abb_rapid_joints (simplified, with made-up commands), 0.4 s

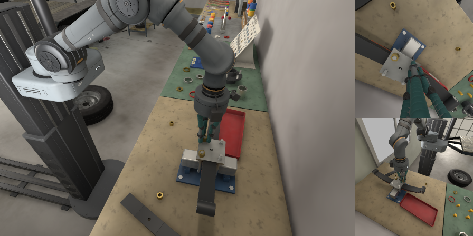R joints 32 -33 51 78 -16 60 87, 641 -79 162, -1 0 -100, -98 21 0, 18. Torso joints 886. Base. Camera 633 -539 669, -14 72 -68, 98 21 2
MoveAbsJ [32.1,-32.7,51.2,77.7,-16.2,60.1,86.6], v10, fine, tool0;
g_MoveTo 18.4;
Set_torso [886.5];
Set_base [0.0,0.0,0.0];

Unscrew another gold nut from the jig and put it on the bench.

MoveAbsJ [33.1,-34.1,51.8,76.2,-17.0,61.6,35.0], v20, fine, tool0;
g_MoveTo 14.4;
